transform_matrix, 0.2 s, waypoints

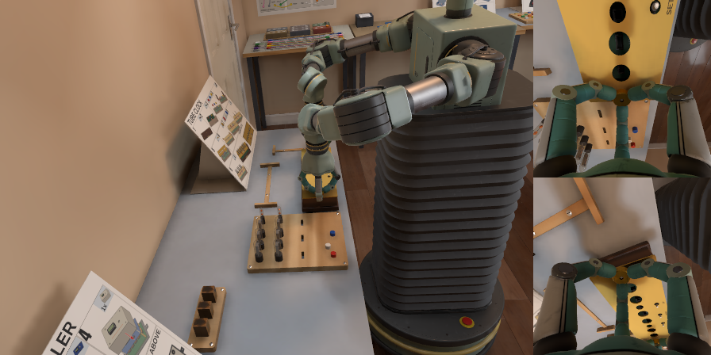R 415 -74 54, 0 0 -100, -61 80 0, 19, tips 0 -18 132, 14 8 131, -16 9 132. L 418 196 53, 0 0 -100, -89 -45 0, 20, tips 0 17 131, 16 -9 132, -16 -9 132. Base. Camera 441 1134 732, 11 -83 -54, -99 -6 -11
right matrix: -0.796 -0.606 -0.003 0.415 -0.606 0.796 -0.002 -0.074 0.003 0.000 -1.000 0.054; gripper: 0.019; thumb: 0.000 -0.018 0.132; index: 0.014 0.008 0.131; middle: -0.016 0.009 0.132
left matrix: 0.452 -0.892 0.001 0.418 -0.892 -0.452 -0.002 0.196 0.002 0.000 -1.000 0.053; gripper: 0.020; thumb: 0.000 0.017 0.131; index: 0.016 -0.009 0.132; middle: -0.016 -0.009 0.132
base: 0.000 0.000 0.000

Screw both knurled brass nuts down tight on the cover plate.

right matrix: -0.999 -0.049 -0.004 0.416 -0.049 0.999 0.000 -0.074 0.004 0.001 -1.000 0.055; gripper: 0.005; thumb: 0.000 -0.014 0.130; index: 0.008 0.006 0.126; middle: -0.009 0.004 0.127
left matrix: -0.128 -0.992 0.003 0.418 -0.992 0.128 -0.001 0.196 0.001 -0.003 -1.000 0.054; gripper: 0.005; thumb: 0.000 0.014 0.130; index: 0.009 -0.005 0.127; middle: -0.007 -0.006 0.127
